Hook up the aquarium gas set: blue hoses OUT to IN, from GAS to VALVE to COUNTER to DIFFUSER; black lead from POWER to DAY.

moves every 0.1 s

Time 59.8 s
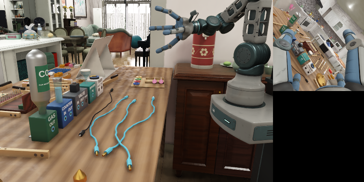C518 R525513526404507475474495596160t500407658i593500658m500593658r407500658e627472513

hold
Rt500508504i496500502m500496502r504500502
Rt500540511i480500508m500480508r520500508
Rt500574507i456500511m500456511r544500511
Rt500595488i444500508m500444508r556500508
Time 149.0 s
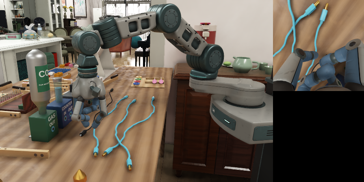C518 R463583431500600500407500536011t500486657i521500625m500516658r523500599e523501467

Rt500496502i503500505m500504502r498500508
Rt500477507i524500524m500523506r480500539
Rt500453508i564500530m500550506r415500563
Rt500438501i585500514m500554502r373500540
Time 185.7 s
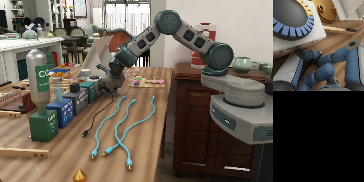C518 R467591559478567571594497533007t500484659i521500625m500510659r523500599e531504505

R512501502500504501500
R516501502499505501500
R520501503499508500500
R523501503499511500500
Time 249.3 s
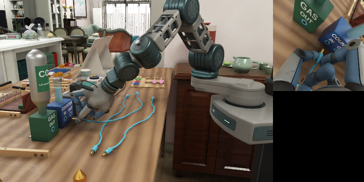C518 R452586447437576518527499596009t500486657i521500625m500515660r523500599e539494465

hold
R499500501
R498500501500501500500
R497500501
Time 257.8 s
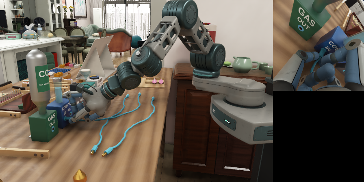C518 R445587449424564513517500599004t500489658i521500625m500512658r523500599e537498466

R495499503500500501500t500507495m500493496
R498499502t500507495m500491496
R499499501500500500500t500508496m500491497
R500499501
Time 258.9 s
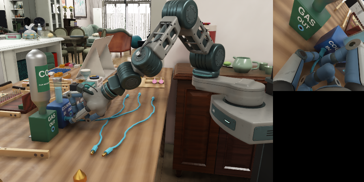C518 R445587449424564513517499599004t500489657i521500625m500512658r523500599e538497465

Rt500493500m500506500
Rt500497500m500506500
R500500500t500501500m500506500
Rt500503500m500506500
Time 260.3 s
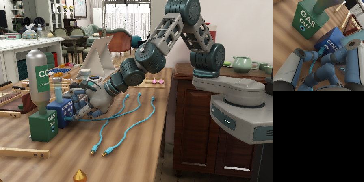C518 R449583448424564511514500599018t500486657i521500625m500524657r523500599e540495467

R519484493500491499500
R520487490501487499500
R520491487501484498500
R520495484500482498500
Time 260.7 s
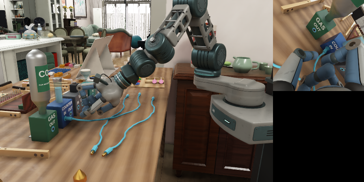C518 R457578443424565496494498600018t500486657i521500625m500524657r523500599e548488473

R520498483500481498500
R520499482500481498500
R519499482500481498500
R519500482500481498500
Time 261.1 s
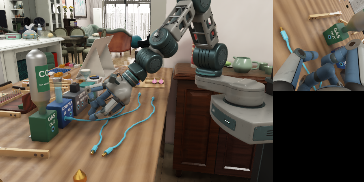C518 R466578435430567477467498594018t500486657i521500625m500524657r523500599e552484480

R519500483500481498500
R519499483500481498500
R519499483500481498500
R519499482500481498500
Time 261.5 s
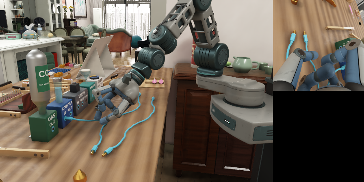C518 R474578427440569459443499582018t500486657i521500625m500524657r523500599e554482485

R519500481500481497500
R518500482500481497500
R517501482500481498500
R515503483500482498500
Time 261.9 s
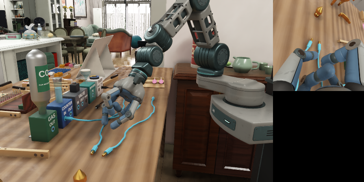C518 R482578419455570445423500563018t500486657i521500625m500524657r523500599e553482488

R512506484500483498500
R506509487500486499500
R502511491500489499500
R500510494500493499500
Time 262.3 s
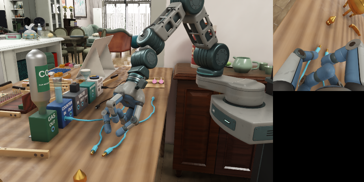C518 R485582414467571438412501548018t500486657i521500625m500524657r523500599e547485487

R499506497
R500503499500499500500
hold
hold
R499500499
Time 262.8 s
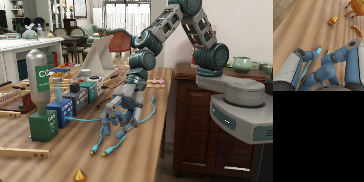C518 R485583414468571438411501546018t500486657i521500625m500524657r523500599e545487486

R499502498
R498505495
R496507492499501499500e495508495
R495510489
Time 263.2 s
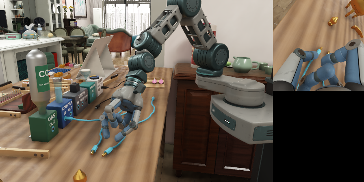C518 R484585411468571437412502547018t500486657i521500625m500524657r523500599e544488485

R496512489500501500500
R496512490500501500500
R497511493
R498508497
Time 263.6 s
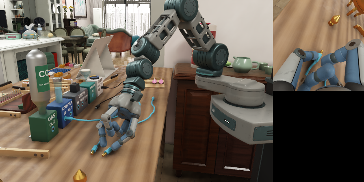C518 R482589408468571438412503548018t500486657i521500625m500524657r523500599e541492481

R500506499
R500503500
R500502500
hold
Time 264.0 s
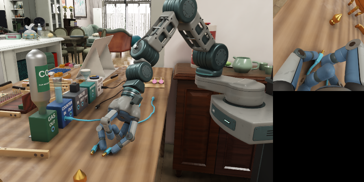C518 R482591407468571438412502548018t500486657i521500625m500524657r523500599e540493480

hold
hold
Rm500494501
hold
Rm500494500
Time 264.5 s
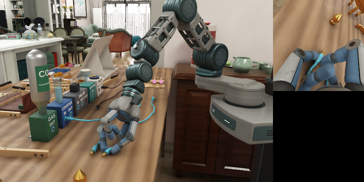C518 R482591407468571438412502548014t500486657i521500625m500519658r523500599e540493480

Rm500494500
Rm500494500
hold
Rm500494499
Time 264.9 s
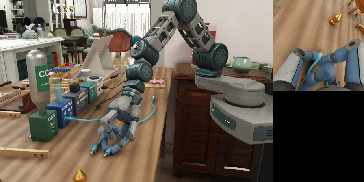C518 R482591407468571438412502548010t500486657i521500625m500515659r523500599e540493480

Rt500500501m500494497
Rt500501501m500494496
Rm500497497
Rt500503499m500499498
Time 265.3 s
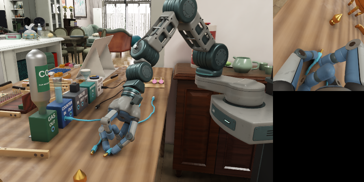C518 R482591407468571438412502548008t500485659i521500625m500512657r523500599e540493480

Rt500505497m500500499
Rt500505496m500501499
R500500500
R502500499500498500500
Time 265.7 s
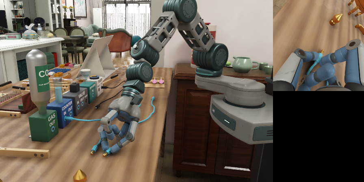C518 R482591407468571438412502548008t500489656i521500625m500516657r523500599e540493480

R505500498500495500500
R509500497500492500500t500496503m500497501
R512500495500488500500t500494504m500494500
R516500492500484500500t500492505
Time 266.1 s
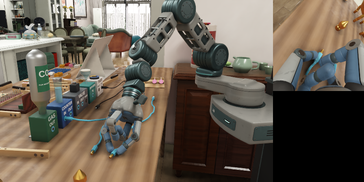C518 R487591405477571434406502535010t500484659i521500625m500513658r523500599e539493481

R519500491500482500500m500494499
R521500491500481500500t500499500
R523501493500482500500t500504497m500499500
R526501494500485500500t500509494m500503500
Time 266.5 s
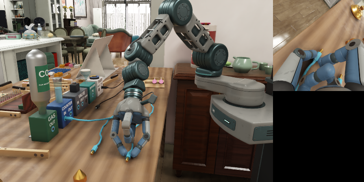C518 R496591402494571430401501510009t500483659i521500625m500511658r523500599e536495481

R528501495500487500500t500511492m500506500
R530500496500488500500t500511493m500506500
R530501498500490499500t500507496m500504499
R526500499500492499500t500500502m500499498
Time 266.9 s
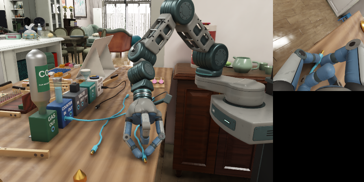C518 R509591401505571430400502494007t500494652i521500625m500520658r523500599e538494480

R520500499500494499500t500494506m500493497
R513501498500496500500t500490507m500492499
R508501499500498500500
R503500500500499500500e503502502
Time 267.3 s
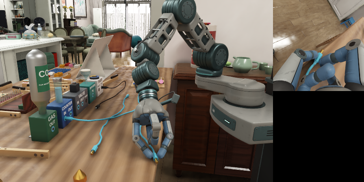C518 R514591400509571430401502489011t500484659i521500625m500514657r523500599e539493480

hold
hold
Rt500504497m500501500
Rt500506494
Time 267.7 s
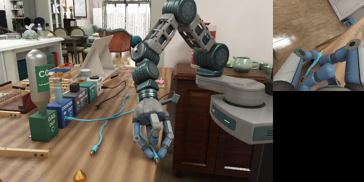C518 R514591400509571430401502489010t500485658i521500625m500514658r523500599e539494480

Rt500507494
Rt500506495
Rt500503499m500497499
Rt500499503m500495498
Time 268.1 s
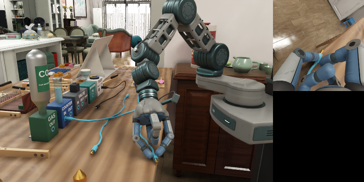C518 R514591400509571430401502489007t500490654i521500625m500516658r523500599e539494480

Rt500497505m500501499
Rt500496505m500506500
Rt500495505m500506500
Rt500497502m500507500
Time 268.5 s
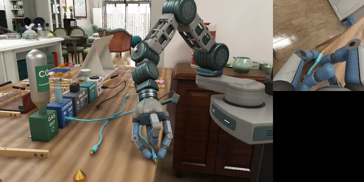C518 R514591401509571430401502489017t500484661i521500625m500520658r523500599e539494480

Rt500500498m500505501
Rt500502497m500501501
Rt500502497m500498501
Rm500496501
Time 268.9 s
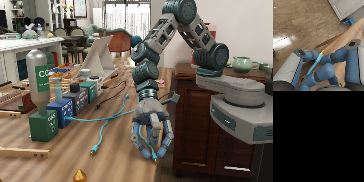C518 R514591401509571430401501489017t500486658i521500625m500522659r523500599e539494480

Rm500495500
Rm500494499
hold
Rm500499498
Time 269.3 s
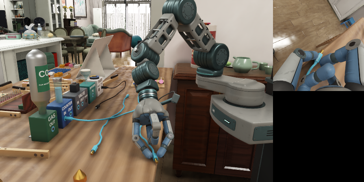C518 R514591401509571430401502489011t500486657i521500625m500516658r523500599e539494480

Rm500504499
Rm500506500
Rm500504501
R500500500500500502500m500502500
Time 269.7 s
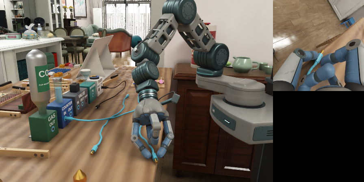C518 R514591400509571430401501489016t500486657i521500625m500521658r523500599e539494480

R501500500499499505500m500501500
R503501500499499510500m500501500
R504501501498499514500
R504501501498499517500
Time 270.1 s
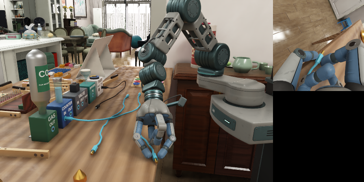C518 R515592401498570429402485488017t500486657i521500625m500522658r523500599e543492481

R503501501498499517500
R503501501498499516500
R502501501498499513500
R501501500499499509500
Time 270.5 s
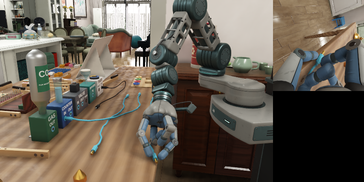C518 R515592401485566427407465487017t500486657i521500625m500522658r523500599e549491481

R500501500500500505500
R501501500500500502500
hold
hold
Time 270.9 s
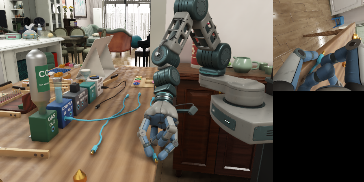C518 R516592401483566427409462487017t500486657i521500625m500522658r523500599e550491480

Rm500494500
hold
Rm500494500
Rm500494500
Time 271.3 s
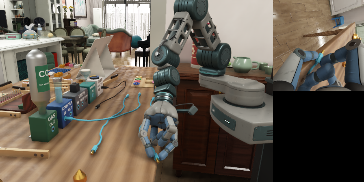C518 R516592401483566427409462487012t500486657i521500625m500517658r523500599e550491480

R500500500m500494500
Rm500494500
Rt500501500m500493499
Rt500502500m500492498
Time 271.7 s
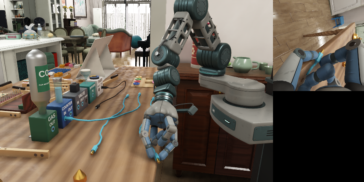C518 R515592401483566427409462487010t500485658i521500625m500515660r523500599e550491480

Rt500503500
Rt500504499
hold
Rt500505497
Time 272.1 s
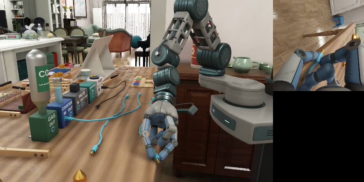C518 R516592401483566427409462487010t500486658i521500625m500515661r523500599e550491480

hold
hold
R500499500
R499496500500500498500
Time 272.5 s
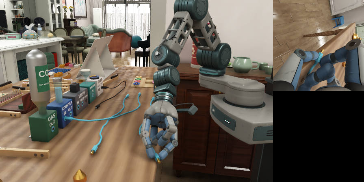C518 R516592401484566427408462487009t500487657i521500625m500515661r523500599e550491480

R497490501501500496500
R493485502501499492500
R491483504502499488500
R491486504502499488500
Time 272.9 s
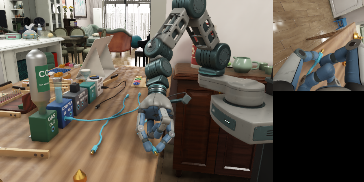C518 R513586402493569428404475485009t500487657i521500625m500515661r523500599e549489483

R494490503501499492500
R497495502501499496500
hold
R500500500500500499500
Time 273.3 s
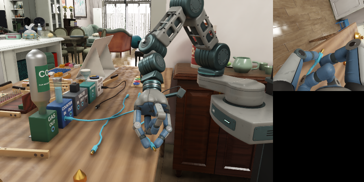C518 R512584403498570429403480484009t500487657i521500625m500515661r523500599e547488484

hold
hold
Rt500499500m500493496
Rt500498500
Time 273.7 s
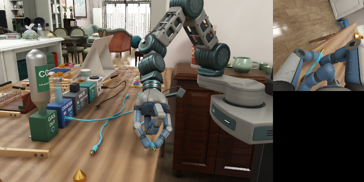C518 R512584403498570429403481484010t500485658i521500625m500514660r523500599e546488484

Rt500499500
Rt500502499m500494497
Rt500505499
Rt500508498m500494497
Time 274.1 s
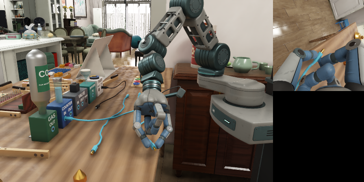C518 R512584403498570429403481484009t500484659i521500625m500512659r523500599e546488484

hold
hold
Rt500501498
Rt500501497
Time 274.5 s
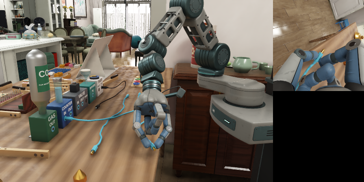C518 R512584403498570429403481484009t500485658i521500625m500513659r523500599e546488484

Rt500502496
Rt500505496
Rt500507497
Rt500508499m500493496
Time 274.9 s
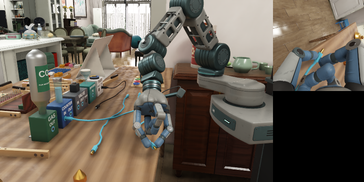C518 R512584403498570429403481484009t500485656i521500625m500513659r523500599e546488484

R499499500500501500500
R496497501499503499500
R493495502498507498500
R488494503497511497500
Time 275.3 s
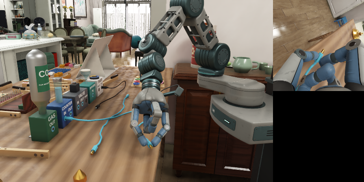C518 R510583403494569428402482491009t500487658i521500625m500515659r523500599e547488485

R485492504497514496500
R482490505496516496500
R480488505496517496500
R480488505496518495500
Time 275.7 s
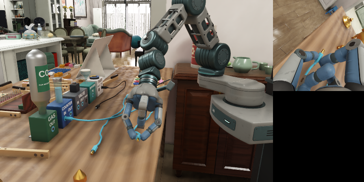C518 R502578405481566427402489515009t500487658i521500625m500515659r523500599e549486487

R480488504496518495500
R480489505496518495500
R479491506496518496500e508498503
R479493507496518496500
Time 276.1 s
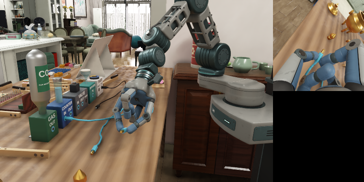C518 R493574407467563430409498541009t500487658i521500625m500515659r523500599e552484488

R480495509496518495500
R480497510496518495500
R479499512496518495500
R480499512496518496500
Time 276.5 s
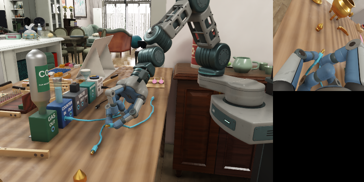C518 R484573412455562436422508563009t500487658i521500625m500515659r523500599e553484488

R479500512496519496500
R480500511496518495500
R480500511496518495500
R479501512496518495500
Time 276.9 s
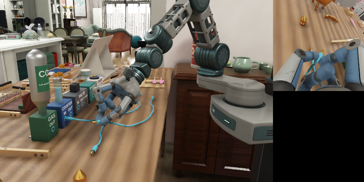C518 R475573417444562446442517580009t500487658i521500625m500515659r523500599e552483486

R479502511496518496500
R479504510496518496500
R479506509496519495500
R479508508496519495500
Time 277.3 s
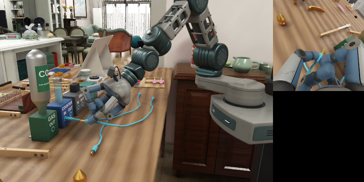C518 R465575422435564458467526591009t500487658i521500625m500515659r523500599e550485482

R479509507496518495500
R480510507496518496500
R480510507496518496500
R480511506497517495500
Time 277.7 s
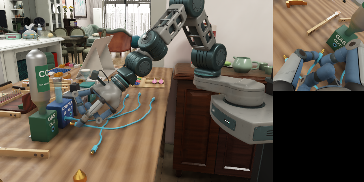C518 R456579425431566471493533594009t500487658i521500625m500515659r523500599e545488476

R480512505497516496500e488514486
R482513505497515496500
R486512505497512497500
R489509502498508498500
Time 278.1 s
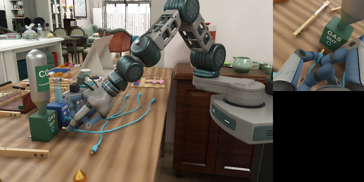C518 R449585427430570482513537592009t500487658i521500625m500515659r523500599e540493470

R494506501499505499500
R498503500
hold
hold
hold
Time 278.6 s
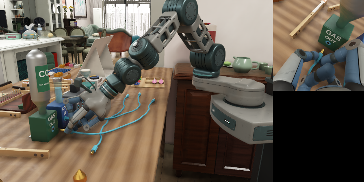C518 R448586427430570484516537591009t500487658i521500625m500515659r523500599e538495469

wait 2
R499500500
R497500500500501500500
R494499500500502499500
R492499501500503499500
